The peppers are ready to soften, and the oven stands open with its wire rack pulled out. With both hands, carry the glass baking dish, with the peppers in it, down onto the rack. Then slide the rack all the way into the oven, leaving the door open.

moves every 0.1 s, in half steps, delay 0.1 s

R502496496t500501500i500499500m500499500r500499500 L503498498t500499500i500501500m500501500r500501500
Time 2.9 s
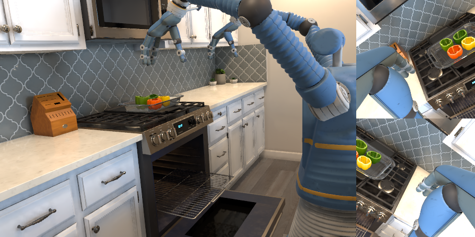C512 R575502770500600500414500551154t526483696i537667699m507668700r478668694e705469733 L486501620500600500586500449154t527517696i537333698m507332700r478331694e569465513

R498500497500502500500t500509502i500491501m500491500r500491500 L500500500500498500500t500491502i500509501m500509500r500509500
R488504496499506503500t500511502i500488501m500488500r500488500 L494506506503494501500t500489501i500512501m500512500r500512500
R472514494499512506500t500516501i500486500m500488500r500488500 L485514517506488501500t500484501i500514501m500512500r500512500
R454524492497518509500i500488500m500488500r500488500 L476526530511482502500t500488500i500512500m500512500r500512500
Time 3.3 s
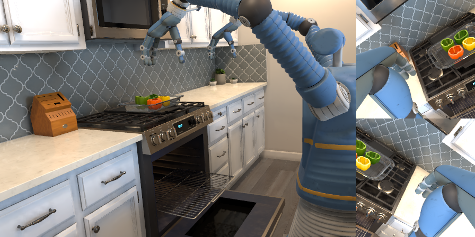C512 R573502769499600500415500553138t527492698i537656700m507658700r478658694e704469733 L485501620500600501587501451138t527507698i537344700m507342700r478342694e569465513

R435536488497526514500t500509499i500488500m500488500r500488500 L467536545514476503500t500488500i500511500m500512500r500512500
R422544487495532518500t500509500i500494500m500488500r500488500 L461546554517468503500t500495500i500509500m500512500r500512500
R415548484496534519500t500505500i500495500m500495500r500495500e443496482 L456550560519466504500t500495500i500504500m500505500r500505500e486504555
R414548485494536520500t500501500i500499500m500501500r500496500 L457552562520464506500t500499500i500499500m500499500r500504500e485506558
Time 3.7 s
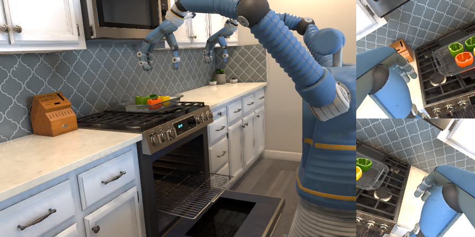C512 R560510768491600497426495567111t527506698i537643700m507643700r478643694e699467730 L479509630499600509594504466111t527495698i537358700m507357700r478357694e568465518

R411548484494536520500t500507500i500494500m500499500 L455550563520464506500t500491500i500503500m500501500
R411548484494536520500t500503500i500499500m500497500 L457552562520464506500t500497500i500502500m500503500
R410548483496536519500t500508500i500495500m500496500 L455550563520464506500t500492500i500505500
R411548482496536519500t500499500i500501500 L455550563520464506500t499502500i501500500
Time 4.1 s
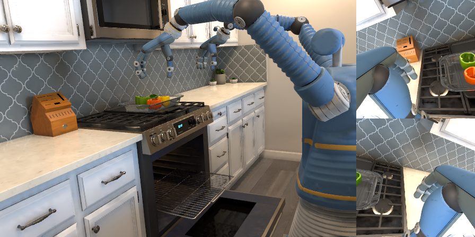C512 R543519766479598497444491582104t527511698i537639700m507641700r478641694e689466725 L470518642493598520599509489104t527489698i537360700m507359700r478359694e567465528

R411550482497536521500t500498500i500501500e402506457 L456552565520462506500i500499500e488516594
R410548483495536522500 L456552565519462507500e485522598
R410552483495536522500 L459552565520464508500
R410550483494536520500 L457550566520464508500
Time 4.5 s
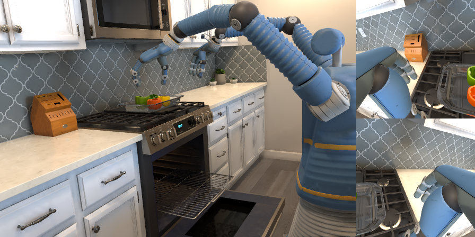C512 R526529763467594499465489593104t526510698i537640700m507640700r478641694e674465717 L461528654486595529598511513105t526490698i537360700m507360700r478359694e567466543

R411550482496536519500 L459552565520464506500
R410548480496536519500 L457552566520464506500
R414546482498534518500e381562449 L461548561518466505500
R424542483498532518500e390568457 L464544555516468506500
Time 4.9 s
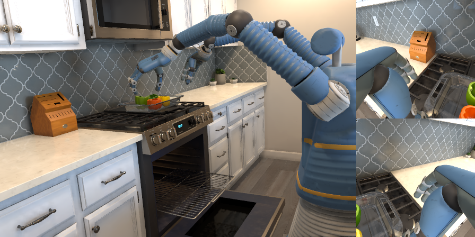C512 R508538761457590504489490599105t527510698i537640700m507640700r478641694e655469707 L452538667476590536593510536105t526490698i537360700m507360700r478359694e566471561

R442532488500524514500 L474532544513476506500
R462520489500516512500 L484520530511482505500
R480506494500508507500 L493508514
hold
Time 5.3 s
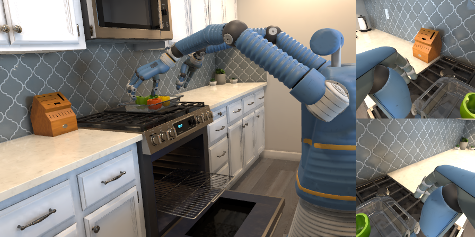C512 R497544759451587510504491600105t527510698i537640700m507640700r478641694e641477700 L447544675469587539586508550105t526490698i537360700m507360700r478359694e565478575

R501496497 L502498499
hold
hold
hold
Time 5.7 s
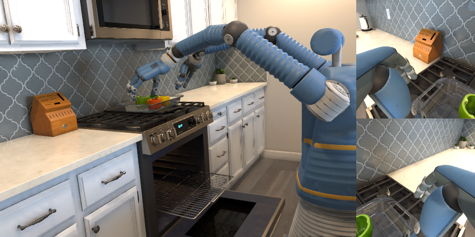C512 R497544759450586510505492600105t527510698i537640700m507640700r478641694e640478699 L447544675468586539586508551105t526490698i537360700m507360700r478359694e565479576

hold
R504496499
R506492498 L505492497
hold
hold
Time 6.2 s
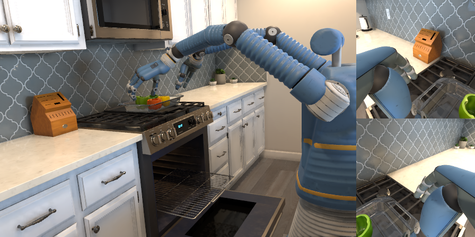C512 R497544759450586510505491600105t527510698i537640700m507640700r478641694e640478699 L447544675468586539586509551105t526490698i537360700m507360700r478359694e565479576

R504496499
hold
hold
R497508502t500503500i500496500m500497500r500497500 L497506502t500497500i500503500m500503500r500503500
R489520505t500511500i500488500m500488500r500488500 L490518507t500489500i500511500m500512500r500512500
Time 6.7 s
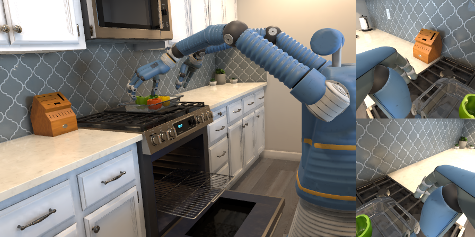C512 R497544759450586510505491600105t527510698i537640700m507640700r478641694e640478700 L447544675468586539586508551105t526490698i537360700m507360700r478359694e565479576

R477542513500502500500t500512500i500488500m500488500r500488500 L477540513t500489500i500511500m500512500r500512500e466560536
R467558519t500511500i500488500m500488500r500488500 L467558519t500489500i500511500m500512500r500512500e463574541
R465566523t500508500i500495500m500495500r500495500 L462566522t500492500i500505500m500505500r500505500e461584547
R467562522t500502500i500496500m500496500r500496500 L465564520t500498500i500505500m500504500r500504500e466582546
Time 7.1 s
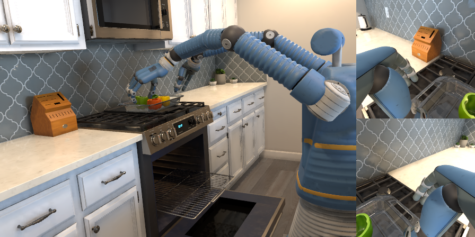C512 R493550761451587510505492600080t527521698i537627700m507628700r478628694e635484700 L443550677469587539586508551082t526479698i537371700m507372700r478372694e562485580

R473552518t500502500i500499500 L473552518t500498500e473576542
R479542511i500498500 L479542511
R484530508t500508499i500495499m500497499 L485528510t501490499i500506499m500503499
R490520507t500502500i500498500m500499500 L489520505t500498500i500502500m500501500
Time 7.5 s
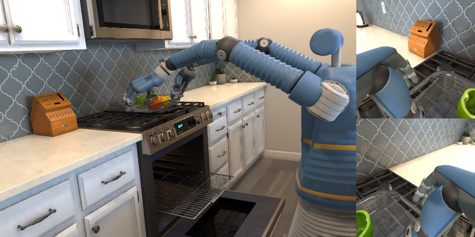C512 R487562765451587510505492600073t527525698i537623700m507624700r478625694e628493701 L437562681469587539586508551074t526475698i537376700m507376700r478375694e558494585

Ri500501500 L497510502i500499500
R503500501t500497500m500501500
Ri500502500m500501500
Rt500499500
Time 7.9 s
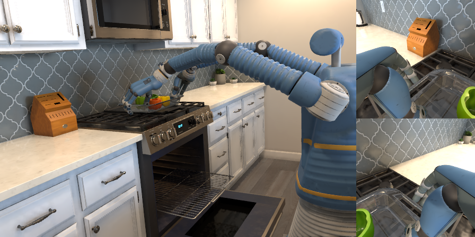C512 R485565767451586510505492600069t527527698i537622699m507623699r478624694e627496701 L435565682468586539586508551070t526473698i537377700m507377700r478375694e557497587

hold
Rt500504500i500496500m500496500r500496500 Lt500496500i500504500m500504500r500504500
Rt500512500i500489500m500488500r500488500 Lt500488500i500512500m500512500r500512500
Rt500512500i500489500m500488500r500488500 Li500512500m500512500r500512500
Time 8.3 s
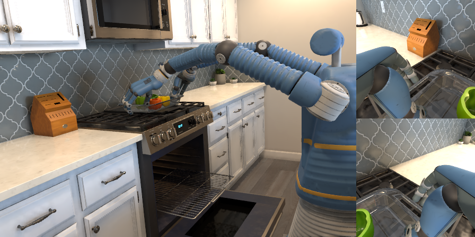C512 R485565767451586510506492599070t527527698i537622699m507623699r478624694e627496701 L435565682468586539586508551069t526473698i537377700m507378700r478376694e557497587

Rt500498500i500489500m500488500r500488500 Lt500489500i500512500m500512500r500512500
Ri500501500m500489500r500488500 Lt500500499i500502500m500502500r500506500
Rt500512498i500495499m500500499r500497500 Lt500489497i500507498m500500499
Rt501527495i500490497m500500498 Lt501476494i500514496m500502498
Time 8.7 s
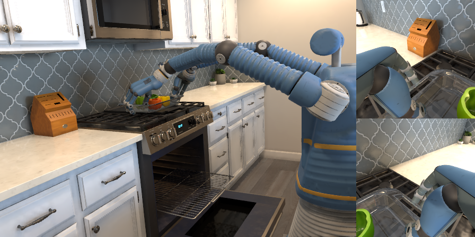C512 R485565767451586510506492599055t527529698i537613700m507607700r478608694e626496701 L435565682468586539585508551052t527466699i537384701m507392700r478391694e557497587

R503496498t502535492i500484496m500499497 Lt502467492i500519495m500506497
Ri500483496 Lt502470493i500519496m500505498
Rt501530493i500480496m500495499r500498500 Lt501470493i500521496m500505499r500502500
Rt499527493i500479495m500496500 Lt499472493i500522496
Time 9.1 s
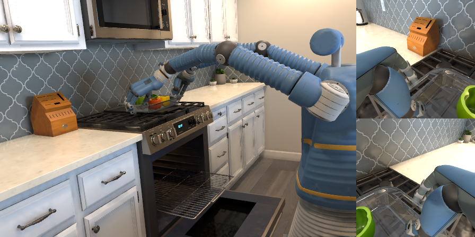C512 R485566766451587509506493600044t529539697i536613699m507605697r478608694e626497701 L435566683469586539585507552044t529460697i536385700m507395697r478391694e557498587

Lr500502500
Rt498527493
hold
R507488503 L499488491
R507484503 L499484491t497472492i501520495
R508478502 L501478490
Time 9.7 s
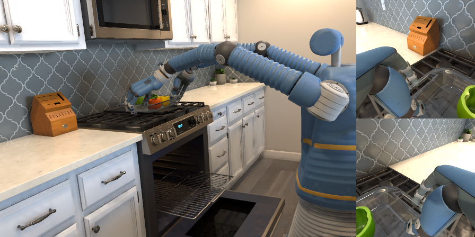C512 R485566766451587509507494600041t530540697i536612699m507601697r478606694e626497701 L435566683469587540585507552042t530460698i536387700m507398697r478394694e557498587

R512466500 L505468489
R519454497 L512454485
R528440491t497529493i501478495m500498500r500497500 L522440479
R534436487 L528436474
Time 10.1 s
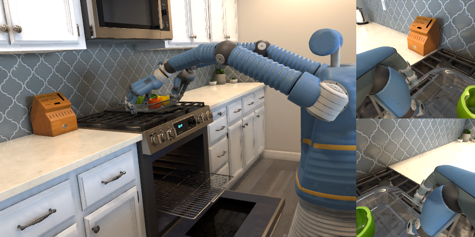C512 R485564766451587509507494600041t529540697i536612699m507601697r478606694e627495701 L436564683469587539585506552042t529460697i536387700m507398697r478394694e558496587

R533442488 L525444476
R524456494 L517456482
R513472498 L507472488t496472492
hold
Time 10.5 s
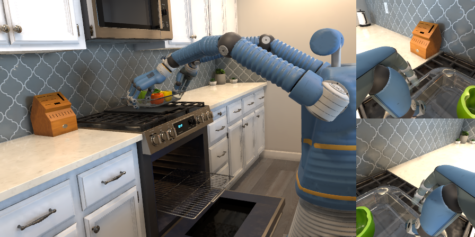C512 R490557763450586509507494600040t529539698i536612700m507599697r478603694e632488700 L440557680469586540585507552042t529460697i536387700m507398697r478394694e561489583

hold
hold
hold
R516478499e495512511 L510478486
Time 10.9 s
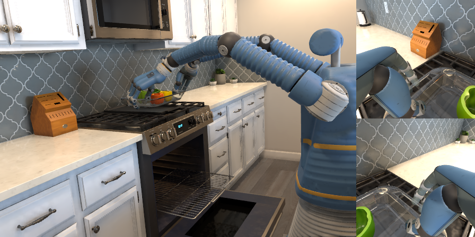C512 R490557763451587509507494600040t529539698i536612700m507599697r478603694e632488700 L440557680469587539585506553042t529460697i536387700m507398697r478394694e561489583

R526482492t496529492e505500511 L520480482e495500492
R543482481 L536482471e502480477
R558482472 L553482460t495472492e510464467
R579480460 L573482447e523446459
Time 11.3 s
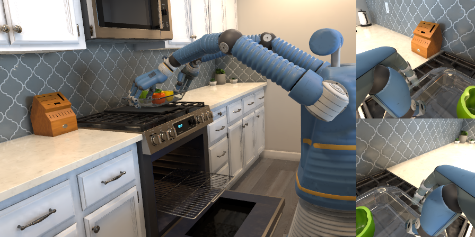C512 R492557762451587509507494600040t529539698i536612700m507599697r478603694e635484700 L442557679469586539585507553041t529460697i536387700m507398697r478394694e562485580

R594480453 L589480439e533436452
R604482446 L599482435e539436450
R607484444 L600484434e540440452
R607486444 L600486434e540446452
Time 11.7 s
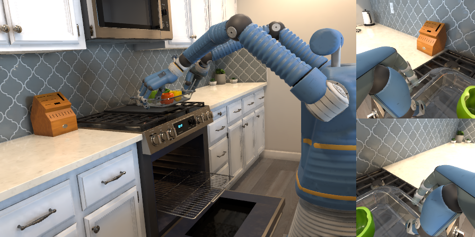C512 R507557752449586510507493600040t529539698i536612700m507599697r478603694e647470697 L458556670468586540585507553042t529460698i536387700m507398697r478394694e570471570

R607486444 L600488434e543450453
R605486445t495529492 L602488433e546454453
R607486444 L601488431t494472492i501520495e546456453
R607486444 L602486433e546460453
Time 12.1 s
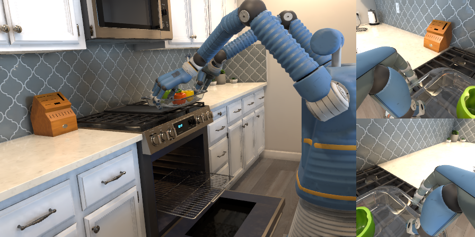C512 R526557741449585510507493599040t529539698i536612700m507599697r478603694e660458691 L476557659467585541585507553042t529460698i536387700m507398697r478394694e581459561

R607486444 L601486431e548462452
R607488444 L602488433e550466453
R607488444504494495500 L602490433e550468453
R605490445 L600492434e549470454
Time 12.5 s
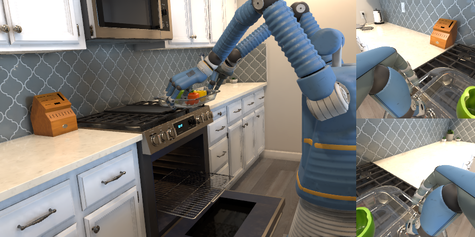C512 R544557731449585510507493600040t529539698i536612700m507599697r478603694e674449684 L495557648467585541585507553042t529461698i536388700m507398697r478394694e593450552

R604494446 L599494435494504502500e548474457
R596508449 L591506438e544480464
R587522455 L583522443e535486477
R575544461t494529492 L568546451t493472492e501498483
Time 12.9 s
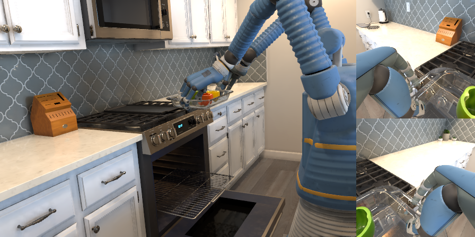C512 R562558720449586509507493600040t529539698i536612700m507599697r478603694e687443677 L513558637467585540584507553042t529461698i536388700m507398697r478394694e604445544

R564562470e492502498 L556564458e447518477
R550582477e467520552 L543582467e392540478
R538590485e453538610 L530588476496504501500e365558483
R523574492e452562668 L516572485e382556491
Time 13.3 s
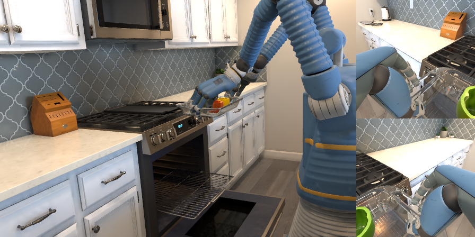C512 R574570713450586509507493600041t529539698i536611700m507599697r478603694e687443676 L524570630467586540584508553042t528461698i536388700m507398697r478394694e599446541

R513548498e466582692 L509548492e397554486
R509526503e476590683 L506528494e387568466
R508520504e479590655 L504520492e373586456
R506520501e479590629 L500522493e375594460
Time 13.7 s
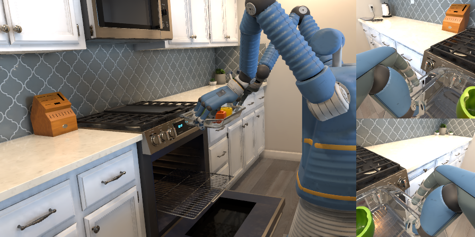C512 R576582712451586510507493599041t529539698i536611700m507599697r478603694e680455705 L527582629468586539584507554042t528461698i536388700m507398697r478394694e579456539

R503522501t493530492e477588611 L497524492e394592466
R504526502e477592599 L498526494t492472492e403594473
R503538505e469610602 L498538494e399610478
R502550506e463626601 L495550496e398628483
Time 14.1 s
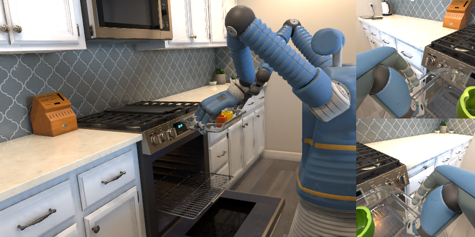C512 R576588711451587509507493600041t528539698i536611700m507599697r478603694e675471725 L527588628468587539584507554042t528461698i536388700m507398697r478394694e559472534

R498560508e460636593 L492562496e404636489
R498568508e463640582 L491570497e414640492
R498574508e465642571 L493576497e425640494
R500584507e467644560 L495584496e435642500
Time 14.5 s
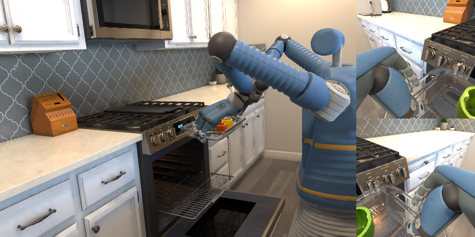C512 R576600712451587509507493600041t528538698i536611700m507599697r478603694e668493741 L526600629468587538584507554042t528461698i536388700m507398697r478394694e542495534

R497594507e468646550 L493594497e445644500
R496602508e473642539 L489602498e456640502
R490604511t492530491e477630527 L484604501e466628503
R484600515e483620521 L479602504e477620501
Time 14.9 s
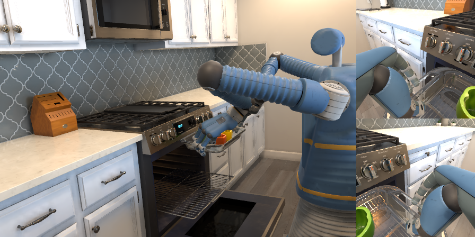C512 R575616713451587509507494600041t528538698i536611700m507599697r478603694e661519750 L525615629468587538584507554042t528461698i536388700m507398697r478394694e532521536

R474594522e486602512 L469594511e484600505
R464588529e485580503 L459588517e490578511
R451584535e481560496 L446582523e497556517
R443576540t501532491i500480495 L438578529t502470492i500519496e498548518
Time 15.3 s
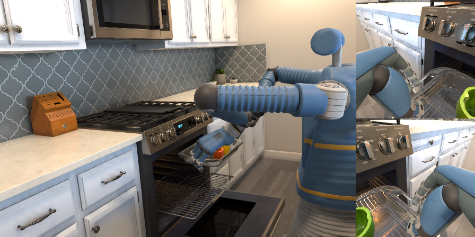C512 R569638716451587509507494600041t528538698i536611700m507599697r478603694e658539752 L520638633469587539584507554042t528461698i536388700m507398697r478394694e528540538

R438572543 L430574532
R436572544 L429572534
R434570546 L427570534
R433570544 L428572533
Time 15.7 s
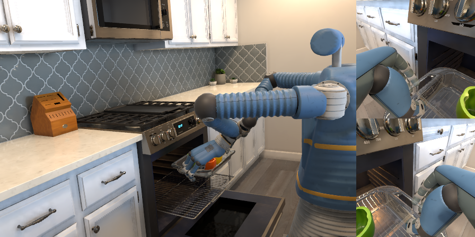C512 R558655722452587508506494600040t529539698i536611700m507599697r478603694e653548750 L509654640469587538585507553041t529460698i536387700m507398697r478394694e528549543

R434570546 L428570536
R434570546e468556473 L427570534e508556533
R434568546e470558472 L429568534
R438566543e470562469 L432566531
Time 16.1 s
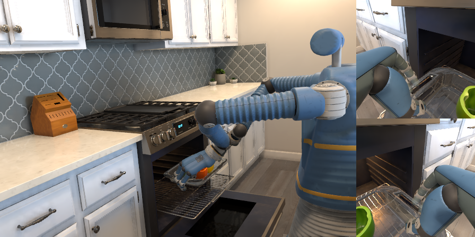C512 R547669729452587508506494600040t529539698i536612700m507599697r478603694e647556746 L498668646469587538585507553041t529460698i535387700m507398697r478394694e529557549

R444560539e468556466 L439562528
R454552532 L448554522
R467544526 L459544515
R477534520 L472534509
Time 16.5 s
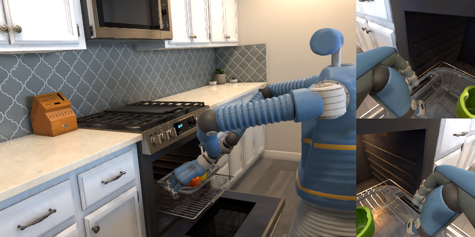C512 R534685736452587508506494600040t530540698i536612700m507599697r478603694e642566741 L485685653470587538585506552041t530460698i535387700m507398697r478394694e531567556

R488526515 L482524502
R495518511 L487518499
R498512508 L492512496
R502506506 L495508496
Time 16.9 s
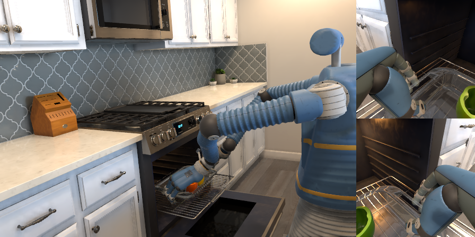C512 R531692738451587508506494600040t530539698i536612700m507599697r478603694e640572737 L482692655469587539585507552041t530460698i535387700m507398697r478394694e533573560

R502502506 L494502494
R502498506 L494498494
L496494493
R502494506 L496494493
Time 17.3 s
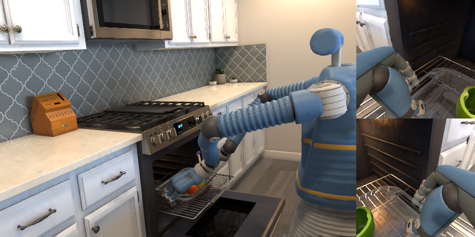C512 R531696739451587508506494600040t530540698i536612700m507599697r478603694e639574736 L481696656469587539585507552041t530460698i535387700m507398697r478394694e534575561

R502494506
L496494493
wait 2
R503492505t499518496i501487498 L496492493t499483496i501512497
R503490505t500503500i500498500 L495490492t500497500i500502500
Rt500499500i500501500m500501500r500501500 Lt500501500i500499500m500499500r500499500
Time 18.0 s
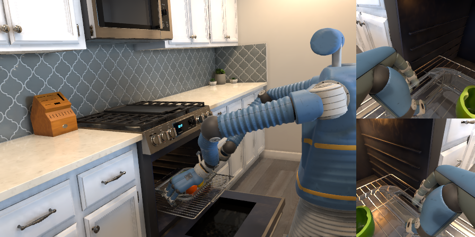C512 R531696739451587508506494600040t531540698i536612700m507599697r478603694e639574736 L481696656469587539585507552041t531460698i536387700m507398697r478394694e534575561

Rt499498500i500502500m500503500r500503500 L497490492t499502500i500498500m500497500r500497500
Rt499498499i500504499m500505500r500505500 Lt499502499i500496500m500495500r500495500
Rt498496500i500506500m500510501r500509500 Lt499504500i500494500m500491501r500491500
Rt496487499i501515499m500520502r500515500 Lt497513499i501487499m500482502r500484500
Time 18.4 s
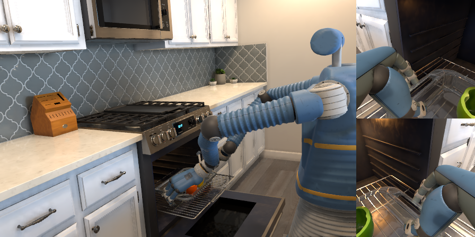C512 R531696739451587509505492600047t532536698i536615700m507602696r478606694e639574736 L481695655468586539585508552049t531465698i535384700m507396697r478391694e534575561

Rt495480500i501517500m500521503r500516500 Lt496519499i501486499m500478502r500483500
Rt496485500i501510500m500518502r500516500 Lt496515500i501491500r500486500
Rt498495500r500511500 Lt498506500i501497500m500491501
Rm500505500 Lt499499501
